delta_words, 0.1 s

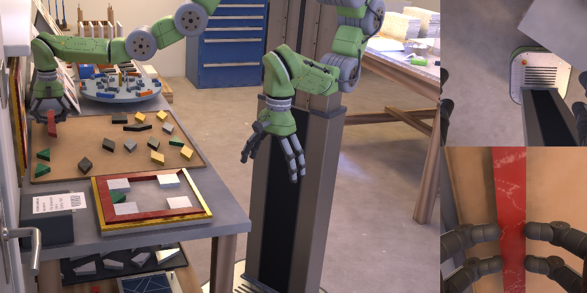R -528 639 1613, 0 100 0, 95 0 31, 20, tips 18 -19 130, 18 17 130, -18 17 130, -18 -18 131. L 154 544 1153, 0 100 0, -76 0 65, 126, tips 18 74 147, 18 -74 147, -18 -74 147, -18 74 147. Base. Camera 682, 2 40 92, 100 -5 0

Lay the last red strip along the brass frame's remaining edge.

R right 26 up 12 near 15 tipaway 0 close 15t500505497i500490495m500490495r500511494 L right 0 tipaway 0 B500500500
